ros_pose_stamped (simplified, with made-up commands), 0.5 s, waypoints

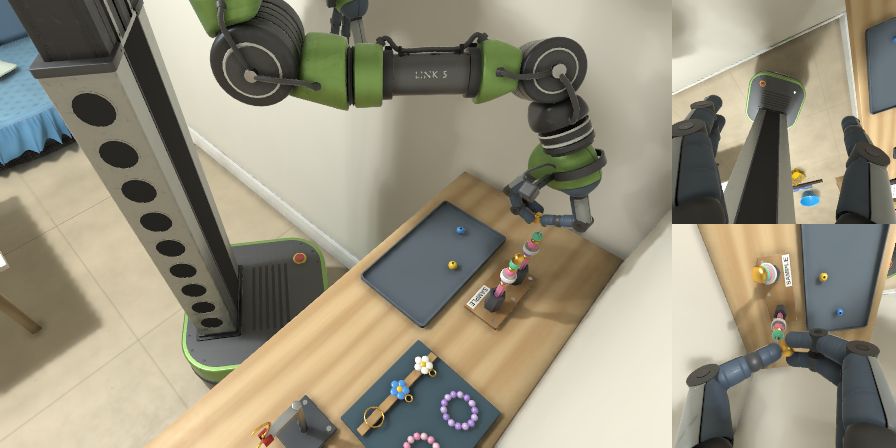R 550 -360 173, 3 1 -100, -56 83 -1, 3, tips 0 -11 128, 12 10 130, -12 9 130. L 318 24 255, 2 -2 -100, 18 -98 2, 126, tips 0 75 145, 12 -74 147, -12 -74 147. Base. Camera 202 -733 669, 6 64 -77, 99 -13 -3
right_pose: {position: {x: 0.5498, y: -0.3604, z: 0.1729}, orientation: {x: -0.293, y: 0.956, z: -0.002, w: 0.017}}
right_gripper: {position: 0.0029}
right_thumb: {thumb_x: 0.0000, thumb_y: -0.0107, thumb_z: 0.1284}
right_index: {index_x: 0.0115, index_y: 0.0096, index_z: 0.1300}
right_middle: {middle_x: -0.0115, middle_y: 0.0089, middle_z: 0.1302}
left_pose: {position: {x: 0.3184, y: 0.0237, z: 0.2553}, orientation: {x: 0.996, y: 0.089, z: 0.011, w: 0.009}}
left_gripper: {position: 0.1261}
left_thumb: {thumb_x: 0.0000, thumb_y: 0.0752, thumb_z: 0.1454}
left_index: {index_x: 0.0115, index_y: -0.0741, index_z: 0.1465}
left_middle: {middle_x: -0.0115, middle_y: -0.0741, middle_z: 0.1465}
base: {forward: 0.0000, left: 0.0000, turn_left: 0.000}

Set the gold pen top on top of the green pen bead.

right_pose: {position: {x: 0.5624, y: -0.3608, z: 0.1696}, orientation: {x: -0.519, y: 0.854, z: 0.038, w: -0.021}}
right_gripper: {position: 0.0000}
right_thumb: {thumb_x: 0.0000, thumb_y: -0.0073, thumb_z: 0.1266}
right_index: {index_x: 0.0115, index_y: 0.0061, index_z: 0.1281}
right_middle: {middle_x: -0.0115, middle_y: 0.0058, middle_z: 0.1285}
left_pose: {position: {x: 0.3186, y: 0.0235, z: 0.2553}, orientation: {x: 0.996, y: 0.089, z: 0.011, w: 0.009}}
base: {forward: 0.0001, left: 0.0000, turn_left: 0.000}
